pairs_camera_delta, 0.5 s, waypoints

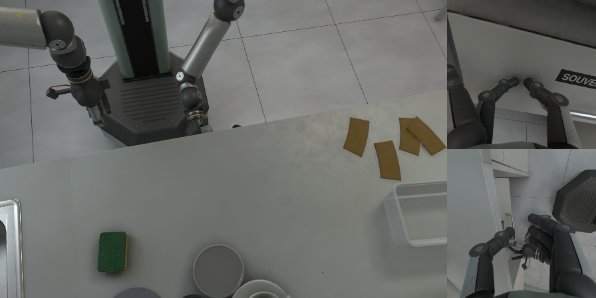R -342 -90 1018, 4 57 82, -30 -78 55, 23, tips 0 -21 145, 23 20 147, 0 20 147, -23 20 147. L -55 46 1205, 24 94 -26, -94 17 -28, 7, tips 0 13 145, 23 -103 129, 0 -12 146, -23 -103 129. Base. Camera 1786, 7 -36 -93

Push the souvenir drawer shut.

R: position x=+1 y=+1 z=+0 rotation rx=+0.0 ry=-0.1 rz=+0.0 grip=+1 thumb thumb_x=+0 thumb_y=+0 thumb_z=+0 index index_x=+0 index_y=+0 index_z=+0 middle middle_x=+0 middle_y=+0 middle_z=+0 ring ring_x=+0 ring_y=+0 ring_z=+0 | L: position x=-1 y=-27 z=+7 rotation rx=+0.3 ry=-0.2 rz=-0.8 grip=+7 thumb thumb_x=+0 thumb_y=+4 thumb_z=+1 index index_x=+0 index_y=+0 index_z=-1 middle middle_x=+0 middle_y=-3 middle_z=+0 ring ring_x=+0 ring_y=+0 ring_z=+0 | base forward=+0 left=+0 turn_left=+0.0
